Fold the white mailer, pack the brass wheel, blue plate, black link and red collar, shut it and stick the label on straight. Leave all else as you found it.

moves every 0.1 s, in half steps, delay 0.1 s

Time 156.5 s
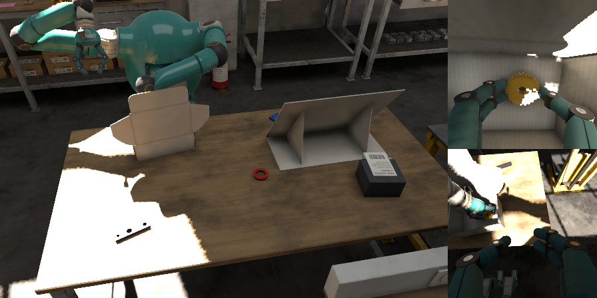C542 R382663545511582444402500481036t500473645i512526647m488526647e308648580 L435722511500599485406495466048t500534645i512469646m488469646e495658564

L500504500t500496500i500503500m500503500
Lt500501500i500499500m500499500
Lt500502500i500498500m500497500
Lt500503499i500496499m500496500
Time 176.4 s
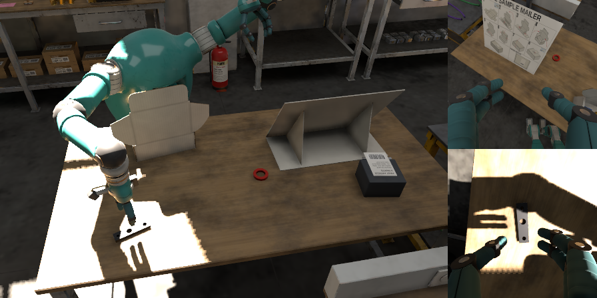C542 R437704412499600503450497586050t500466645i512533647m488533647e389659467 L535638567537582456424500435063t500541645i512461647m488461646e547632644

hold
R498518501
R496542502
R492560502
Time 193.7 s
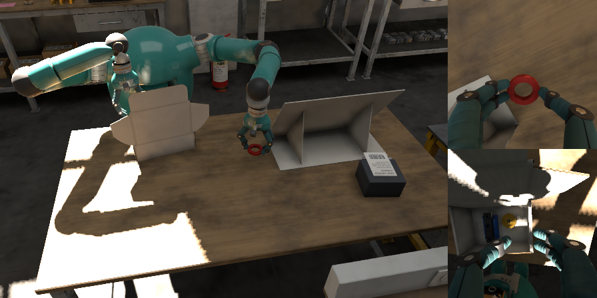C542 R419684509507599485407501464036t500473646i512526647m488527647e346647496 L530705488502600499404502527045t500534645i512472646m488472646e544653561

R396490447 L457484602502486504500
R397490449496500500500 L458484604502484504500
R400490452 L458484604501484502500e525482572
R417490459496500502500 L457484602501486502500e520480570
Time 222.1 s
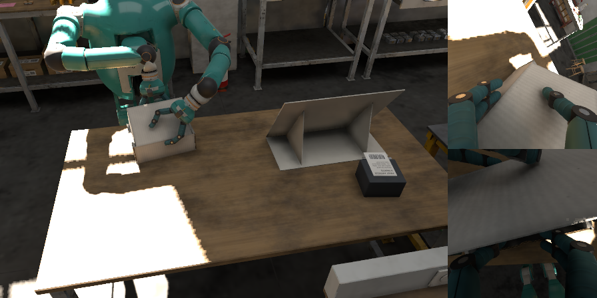C542 R439704531508597477402504483055t500464645i512535646m488537647e359646535 L446701500428564473431440542066t500542646i512460647m488457647e498664590

R503500492t500498500 L494524505
L494532507m500514498
Rm500494500 L493538508t500499500
L491546509
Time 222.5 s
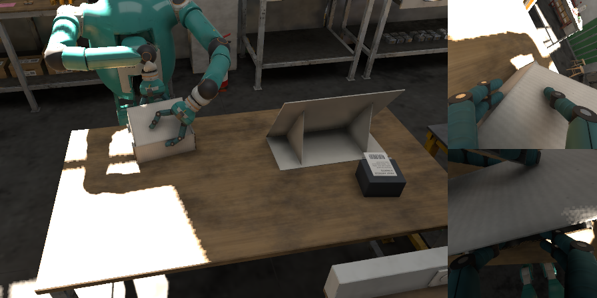C542 R439704531508597477401504483055t500464645i512535646m488537647e359646535 L447703499428563472431440542067t500545646i512460647m488462645e497665590

L492546511i500502500m500506501
Rm500494499 L492536511t500492500i500505500m500505501
L492532511t500487499i500508499m500507500
Rm500494499 Lt500482498i500510498m500511499
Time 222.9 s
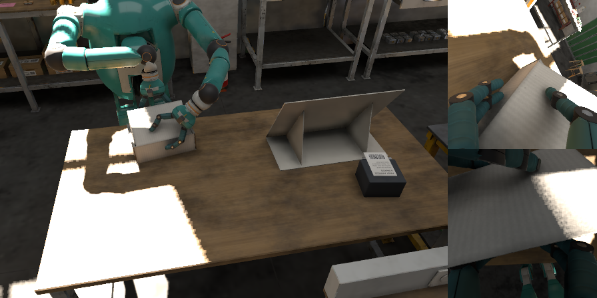C542 R439704531508597476402503483055t500463645i512535646m488536647e360646535 L447707499427562472432439542068t500547646i512462647m488461646e496667590

Lt500483499i500507499m500511500
Rm500494499 Lt500488499i500501500m500508500
R504494494 L493536510t500491500i500496501m500506501
R501494497 L493542510t500493500i500494501m500504500
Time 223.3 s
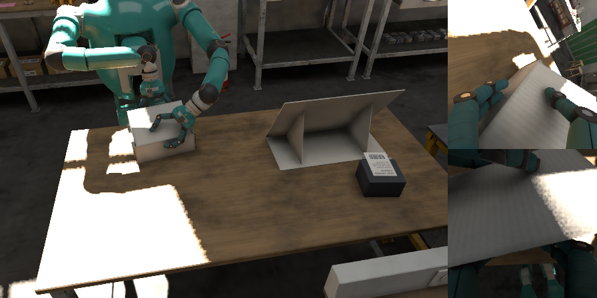C542 R439704531508597476402503482055t500463645i512535646m488536647e360646535 L447707499427562472432439541063t500546645i512469646m488461646e496667590

R496488511m500494499 L492548511t500494500m500503500
R489480525502498499500t500499501m500497500 L492550511t500493500i500496500m500502500
R488466521509490505500m500503500 L492542511t500490500i500499500m500504500
R492456511516482510500m500504501 Lt500485501i500503500m500508500
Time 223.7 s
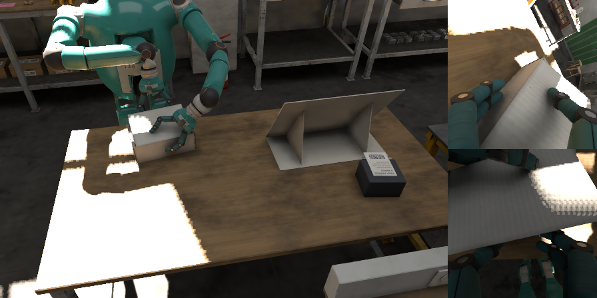C542 R437702535508597477402503480053t500463646i512535646m488530646e359646535 L447710499426562473433438541071t500550644i512464646m488459646e495669589

R497454493519478513500m500504501 Lt500481499i500507499m500512499
R503460479520478515500 Lt500480499i500507499m500513499
R511480462516484510500t500501499m500502500 L505504502t500484499i500504499m500511499
R518506454m500501500 L520480500503498496500t500490500i500500501m500508500
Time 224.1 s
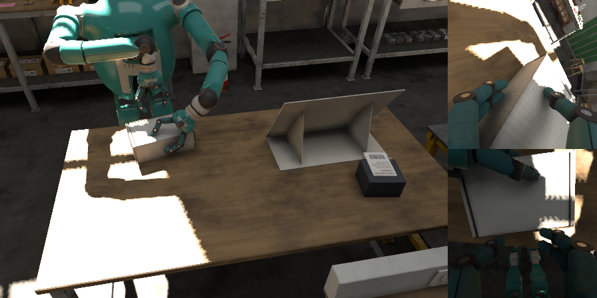C542 R437694533501600491406498465055t500463646i512536647m488534647e360641535 L446712500427563474432439542059t500542645i512470646m488463646e495669590

R514530465 L533460504507490490500t500496500i500497501m500505500
R508544483 L540444515510480484500t500496500i500501500m500506500
R501546497 L542440524513470481500t500507501i500491501m500491501
R500538500 L539446532516464477500
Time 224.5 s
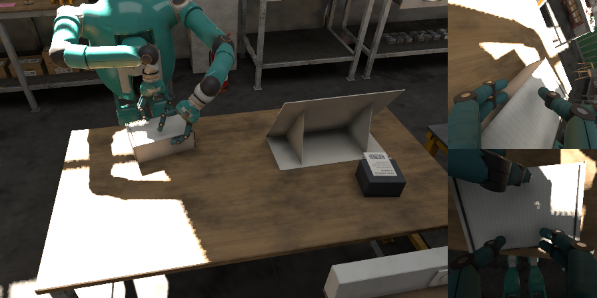C542 R439701527500600493407497464054t500464645i512536647m488535647e364644536 L453703502436570470424443531048t500534645i512469646m488469646e501663592

R500522500 L524466524512476483500i500492500m500490500
L509490509506490493500m500496500
Lm500499500
Li500499500
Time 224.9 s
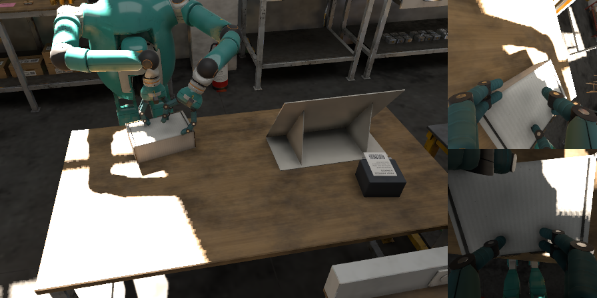C542 R439704527501600493407498464054t500464645i512536647m488535647e364646536 L458697505448578466415450516064t500541646i512461646m488459647e509654597

hold
R500500500500500500500 L500500500
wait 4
R500512500 L518480514507484490500
R500520500 L532460525514470478500
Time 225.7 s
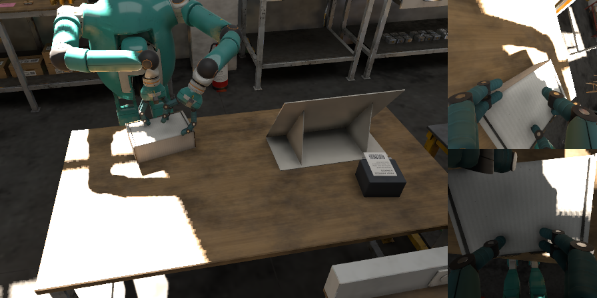C542 R439704527501600493407498464054t500464645i512536647m488535647e364646536 L458697505447578466415450516064t500541646i512460647m488459647e509654597

R498522501 L534454526514468478500
L528468522514474482500
Rt500499501 L517484512508486489500
L505492502
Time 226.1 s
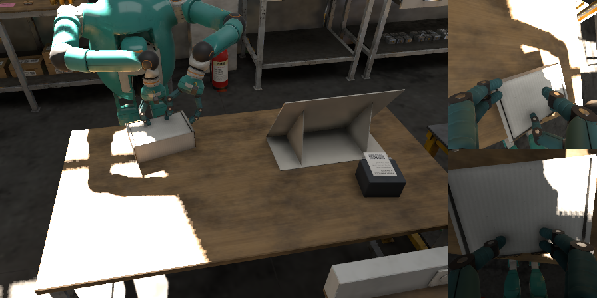C542 R440704527502600492407499464054t500465645i512536647m488536646e364647536 L465689511467588465408462493064t500541646i512460647m488459647e513643600

Rt500498501
hold
Rm500499501
hold
Rt500497502 L501500497
hold
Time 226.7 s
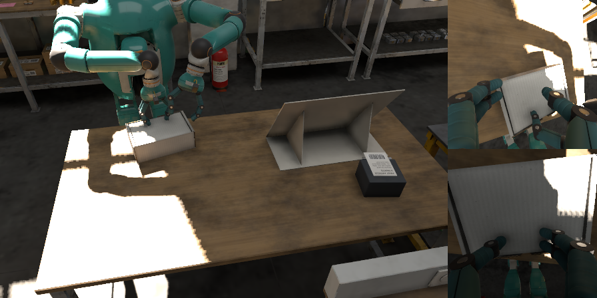C542 R440704527502600493407499464054t500465645i512536647m488536646e364647536 L466688511469589466407464491064t500541646i512460647m488459647e513642600

hold
L501500497
Rt500496501m500499501
hold
R498506501t500504500i500495500m500495500 L508500503504492503500t500492500i500508500m500508500
R498480501t500505500 L518500511511480510500t500488500i500512500m500512500
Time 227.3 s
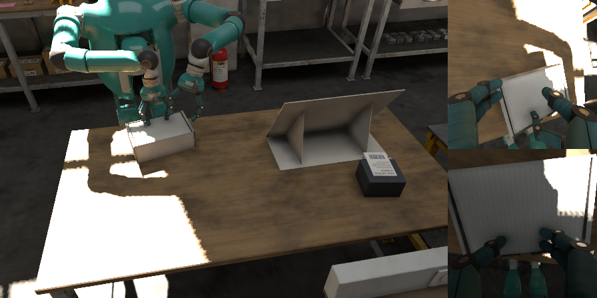C542 R439704527502600493407499464054t500465646i512536647m488535646e363647536 L466688511469589466407464491064t500541646i512460647m488459647e513642600

R482452500i500495500m500495500 L532498522520464519500t500488500i500512500m500512500
R453434498496500500500t500506500i500495500m500495500 L543496535529450529500t500499500i500501500m500501500
R419444500496500500500i500495500m500495500 L546498542532440531500t500494498i500504499m500505499
R394464499496502497500t500504499i500498499m500498499 L546498542535438532500t500496500i500504500m500504500
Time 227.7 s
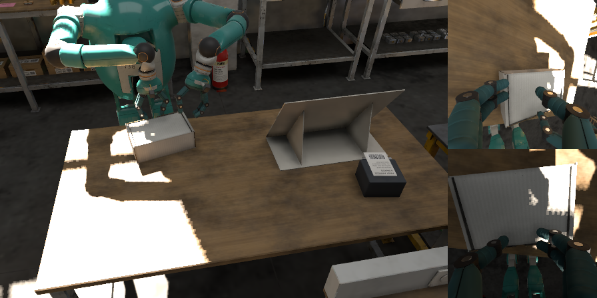C542 R435695527501600492407498464044t500470646i512530647m488530647e359642535 L472687515465589470418455464043t500530646i512470647m488470647e516642604

R380478498496502497500t500509498i500493499m500493499 L544494541535440532500t500495499i500503499m500504499
R377482497496500497500t500503499i500498500m500498500 L544492541537440531500t500491498i500507499m500507499
R378480499496500500500t500506499i500495500m500495500 L542490542537440531500t500499500i500501500m500501500
R377480497496500500500t500496501i500501501m500502501 L541488541538438533500t500495499i500504499m500505499
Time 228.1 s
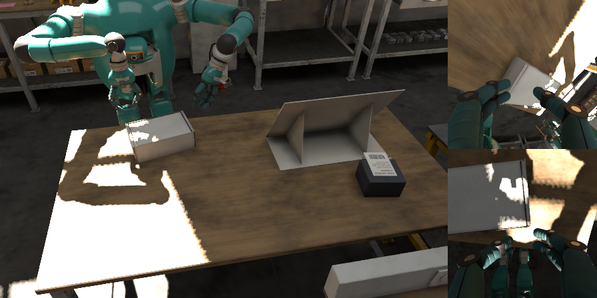C542 R410689527504599488407499464031t500477644i512525646m488524646e333638534 L482686524457587475456456422034t500525645i512474646m488474646e522641612

R377480497496500497500 L541486541538440533500t500503502i500500501m500500501
R377480497496500497500 L538482540538440533500t500503501
R378480499496500497500m500501500 L536480540538440533500i500499501
R380480498497500499500 L536478540538442533500
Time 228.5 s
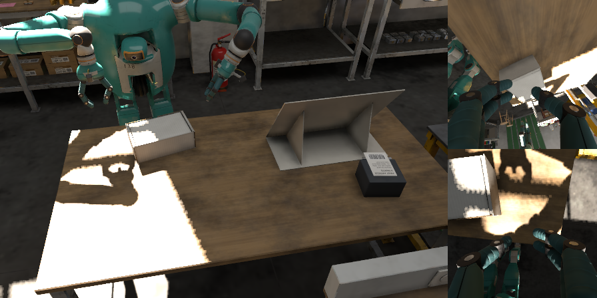C542 R384684526506598484407500465035t500474645i512525647m488526647e306634543 L490682533447581476506476403031t500524645i512476646m488476646e527640622

R395482498496502500500 L536476539538444535500e514482544
R420488498 L536476539541444536500
R451492499497500499500 L535474537541444536500
R479498499 L535474537539446537500
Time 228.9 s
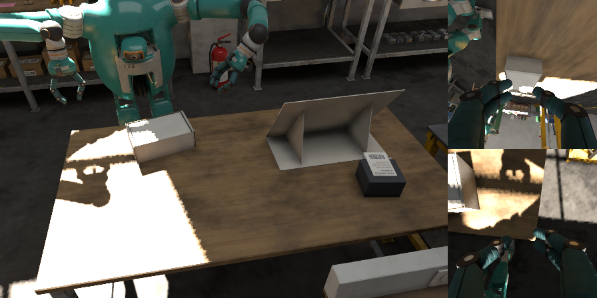C542 R362680526507598481406500465035t500473645i512526647m488526647e286628560 L498676542437574474548510413034t500526645i512475646m488475647e531637632

L533470538538448540500
L535466537538448540500
L535464537541450541500
L536462539541450545500
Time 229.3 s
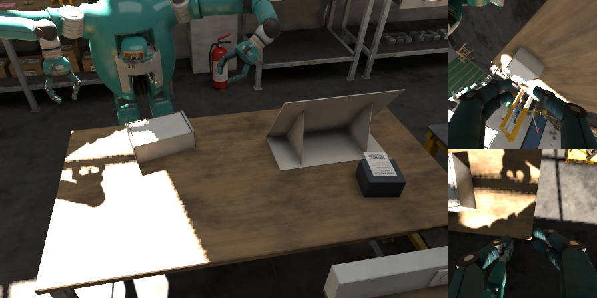C542 R359680526507598480406500465035t500473645i512526647m488526647e284627562 L505669549429563467569549446034t500526645i512475646m488475647e533634642

L536460539540450548500
L535458537540452548500
L537456536538456548500
L537454538537458551500
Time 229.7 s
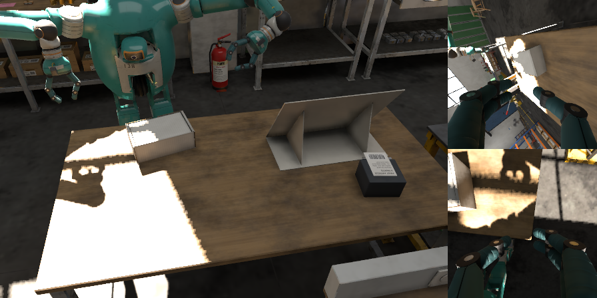C542 R359680526507598480406500465035t500473645i512526647m488526647e284627562 L513660557424549457558581491034t500526645i512475646m488475647e534631654

L541454541538458553500
L542452542537460556500
L543450544536462558500
L543450544534464559500
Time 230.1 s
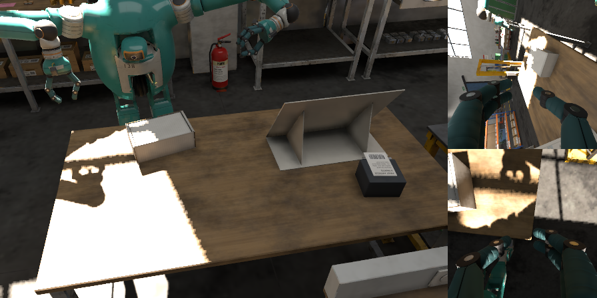C542 R359680526507598480406500465035t500473645i512526647m488526647e284627562 L522649566423533445519594529034t500526645i512475646m488475647e532627665

L538454540527470554500
L529464533519478542500
L518478520513488527500
L508492507
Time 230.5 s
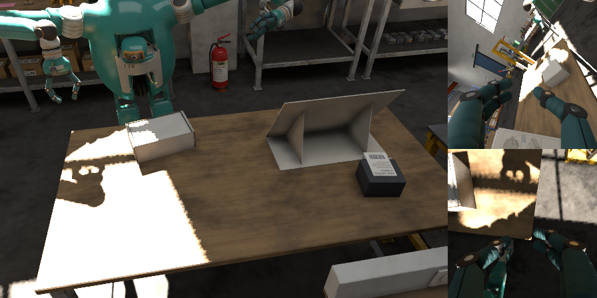C542 R359680526507598480406500465035t500473645i512526647m488526647e284627562 L530639574428517433476585548034t500526645i512475646m488475647e530623674

hold
L500502500500500500500
L500500500
hold
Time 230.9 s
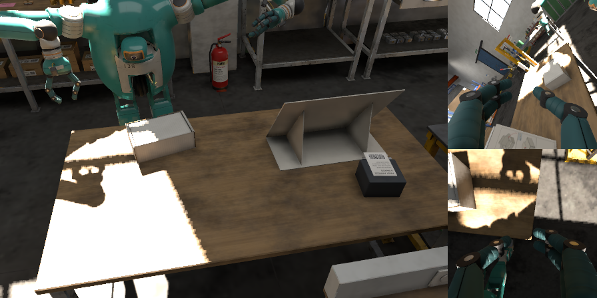C542 R359680526507598480406500465035t500473645i512526647m488526647e284627562 L531638575428515432470582549034t500526645i512475646m488475647e529623675

hold
B500502499
B501504498
B502507497
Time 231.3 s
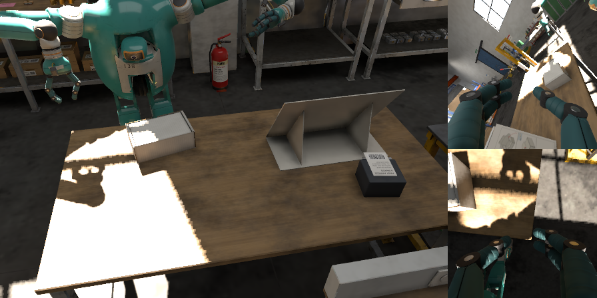C542 R359680526507598480406500465035t500473645i512526647m488526647e284627562 L531638575428515432471582549034t500526645i512475646m488475647e530623675

B503509496
B503511495
B503513494
B504515493
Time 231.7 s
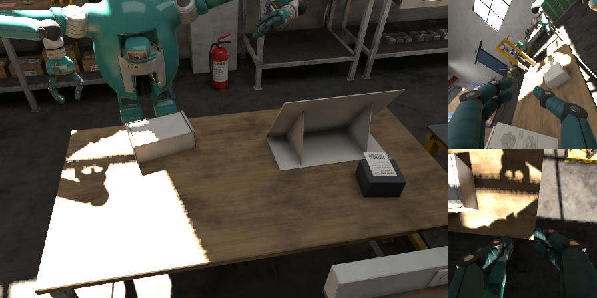C542 R362680527507598480406500466035t500473645i512526647m488526647e287627564 L535638573427515433471582550034t500526645i512475646m488475647e534623674

B505517492
B505519491
B505521491
B506522490
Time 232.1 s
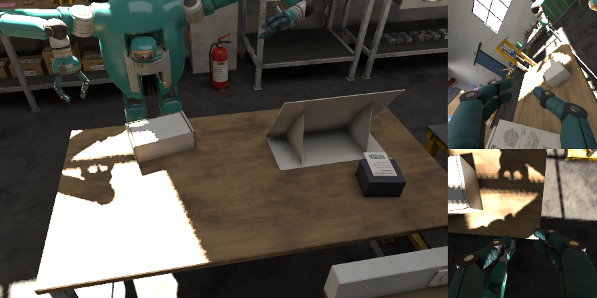C542 R367680529507598480405500469035t500473645i512526647m488526647e292627567 L541638570426515435472582550034t500526645i512475646m488475647e542623671

B507524489
B507526487
B508528487
B508530486
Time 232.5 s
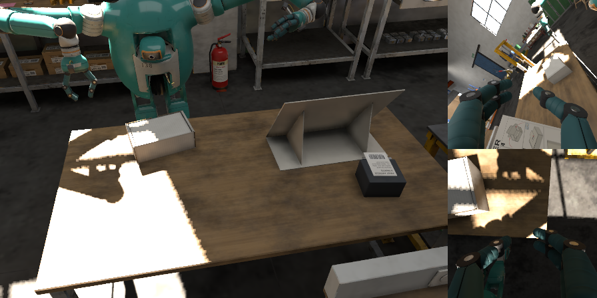C542 R374680531506598480404500472035t500473645i512526647m488526647e301627572 L549638566423515438474582551034t500526645i512475646m488475647e553623667

R500500500 B508531486
B509532485
B509534485
B510535484
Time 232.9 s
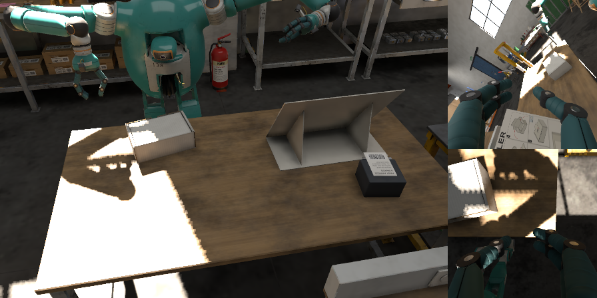C542 R383680533505598479403500476035t500473645i512526647m488526647e311627577 L560638561421515441477582552034t500526645i512475646m488475647e568623662

B510536483
B510537483
B510538482
B511538482
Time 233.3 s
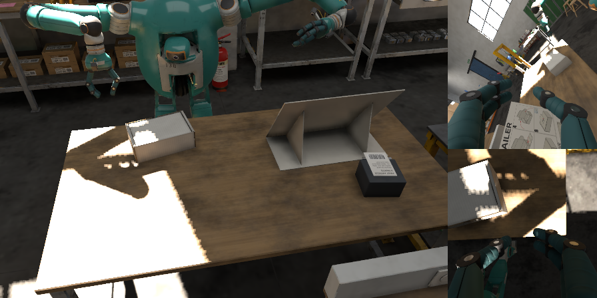C542 R394680535504598479402500481035t500473645i512526647m488526647e324627583 L572638554418515445479582553034t500526645i512475646m488475647e585623654

B511539482
B511540482
B511540481
B511540481
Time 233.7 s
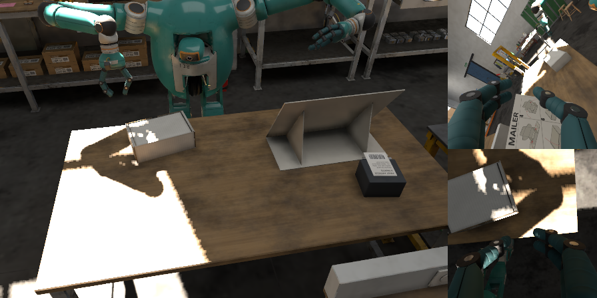C542 R405680537503598479401500487035t500473645i512526647m488526647e338627588 L584638546415515450482582555034t500526645i512475646m488475647e602623645

B511541481
B511541481
B512541481
B512540482
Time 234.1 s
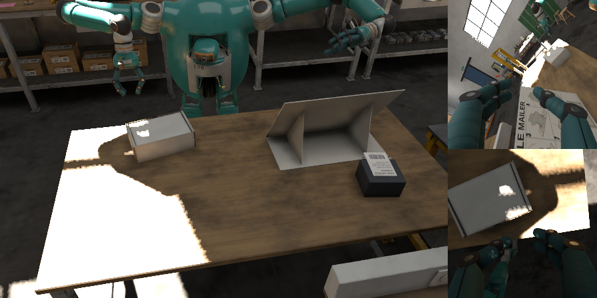C542 R417680538502598479400500492035t500473645i512526647m488526647e353627593 L596638536412515455485582555034t500526645i512475646m488475647e620623635

B511540482
B511540482
B511539481
B510538482
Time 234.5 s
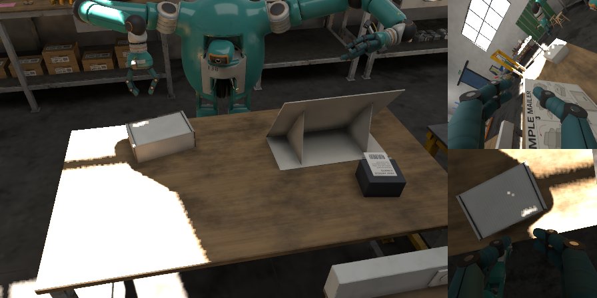C542 R429680538500598479400500498035t500473645i512526647m488526647e369627596 L608638527410515460488582556034t500526645i512475646m488475647e637623623

B510538483
B510537483
B510536483
B510535484
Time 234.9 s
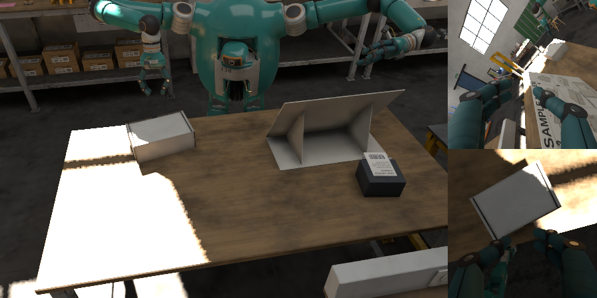C542 R441680538499598479400500503035t500473645i512526647m488526647e383627599 L618638517408515464491582557034t500526645i512475646m488475647e653623612

B510534484
B509532485
B508531485
B508530486
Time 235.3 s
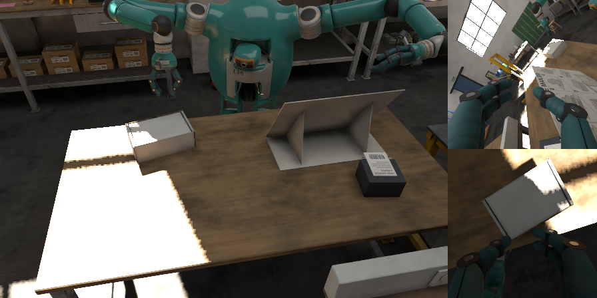C542 R451680536498598479400500508035t500473645i512526647m488526647e396627601 L627638508406515469494582557034t500526645i512475646m488475647e666623601

B508528487
B507526488
B506525489
B506523490
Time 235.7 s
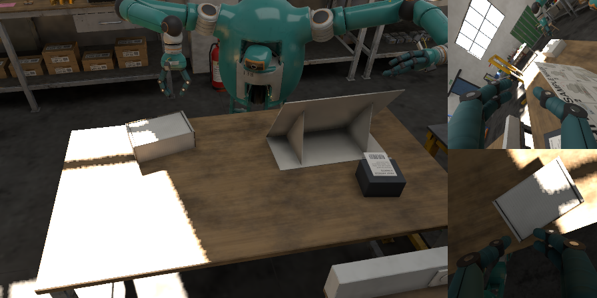C542 R459680535497598479401500512035t500473645i512526647m488526647e407627602 L634638500405515473496582557034t500526645i512475646m488475647e677623591

B506521490
B505519491
B505517492
B504515493
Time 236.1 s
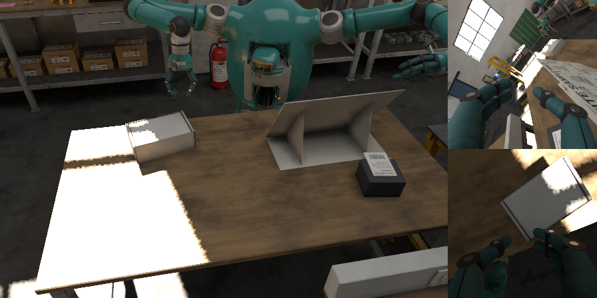C542 R465680534497598479401500514035t500473645i512526647m488526647e415627603 L639638494404515475498582557034t500526645i512475646m488475647e685623584

B503513494
B503511495
B503509496
B502507497
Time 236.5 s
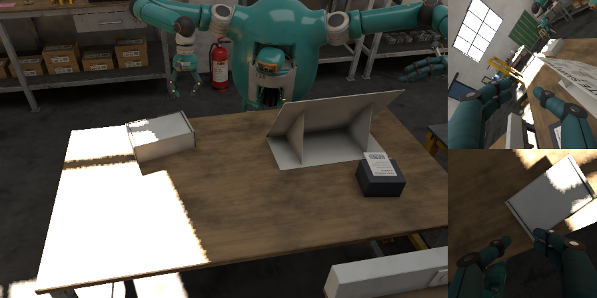C542 R468680534496598479401500516035t500473645i512526647m488526647e421627603 L642638490404515477499582557034t500526645i512475646m488475647e690623579

B501505498
hold
hold
hold
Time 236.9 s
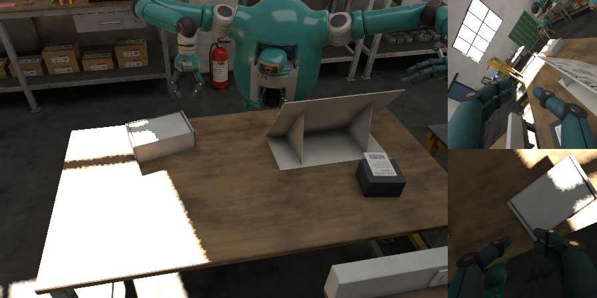C542 R470680534496598479401500517035t500473645i512526647m488526647e423627603 L643638489404515477499582557034t500526645i512475646m488475647e691623577

hold
hold
L503504496
L510522484
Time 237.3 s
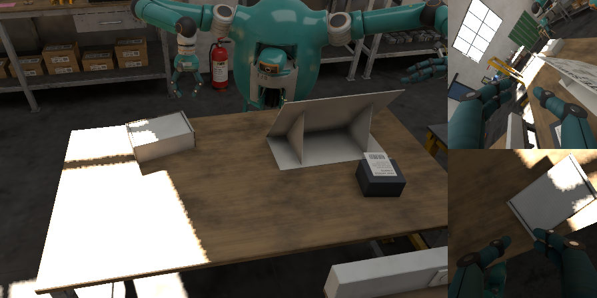C542 R469680534496598479401500517035t500473645i512526647m488526647e422627603 L643638489404515477499582557034t500526645i512475646m488475647e691623577

L517544470
L524564458
L525578455500498500500
L520590467
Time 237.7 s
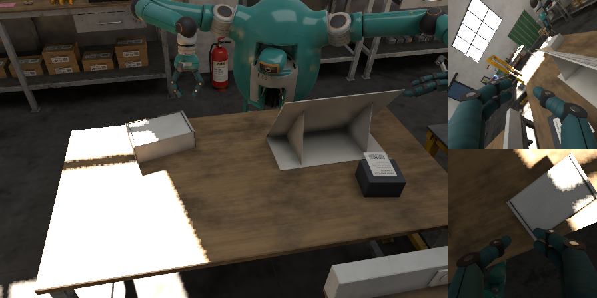C542 R469680534496598479401500517035t500473645i512526647m488526647e422627603 L647648482404515477499582557034t500526645i512475646m488475647e690628570

L510598480
L501604488
L497604495
L494598501
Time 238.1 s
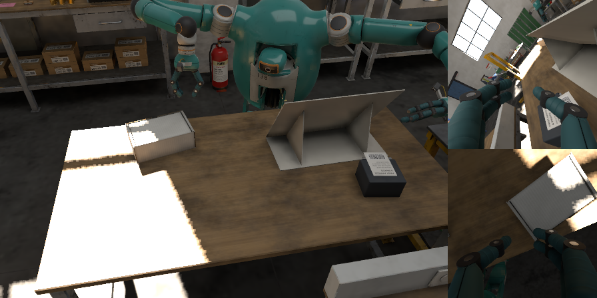C542 R469680534496598479401500517035t500473645i512526647m488526647e422627603 L648670478404515477499582557034t500526645i512475646m488475647e689638562

L489592505
L485582509
L482572513
L483560515
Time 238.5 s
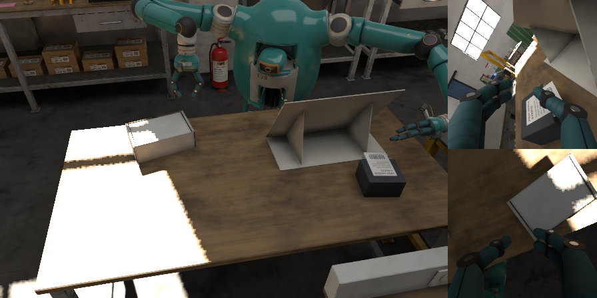C542 R469680534496598479401500517035t500473645i512526647m488526647e422627603 L646689479404515477499582557034t500526645i512475646m488475647e688646559

L484548514e497512495
L490528507
hold
hold
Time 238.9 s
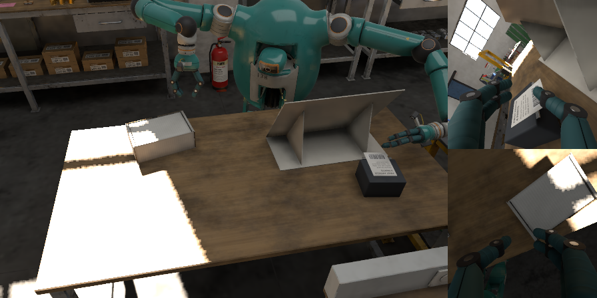C542 R469680534496598479401500517035t500473645i512526647m488526647e422627603 L643698482404515477499582557034t500526645i512475646m488475647e687650558

hold
hold
hold
L501500502
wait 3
L510516507491500500500
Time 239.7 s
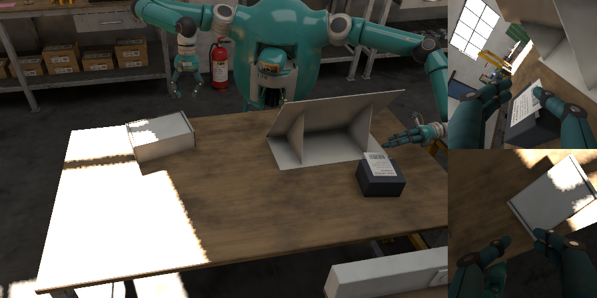C542 R469680534496598479401500517035t500473645i512526647m488526647e422627603 L643698482404515477499582557034t500526645i512475646m488475647e687650558

L517532512480502500500
L518542516476502500500
L514542511473502499500
L492532497478502499500
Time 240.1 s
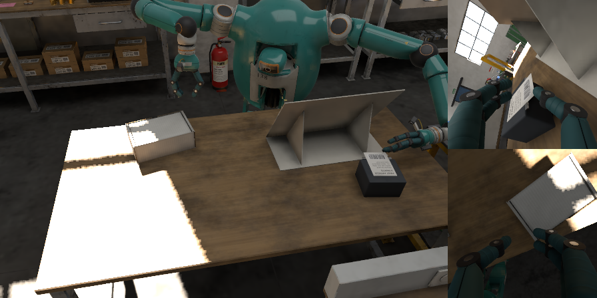C542 R469680534496598479401500517035t500473645i512526647m488526647e422627603 L647704484404512476499589545034t500526645i512475646m488475647e687654558

L468518484482500500500
L460508481489500501500
L463504486494500501500
L466504489
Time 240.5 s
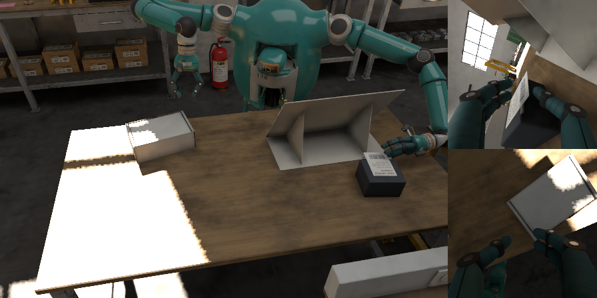C542 R469680534496598479401500517035t500473645i512526647m488526647e422627603 L641708482404509475499594535034t500526645i512475646m488475647e685659556

L474502492
L485500496
L495500498
hold
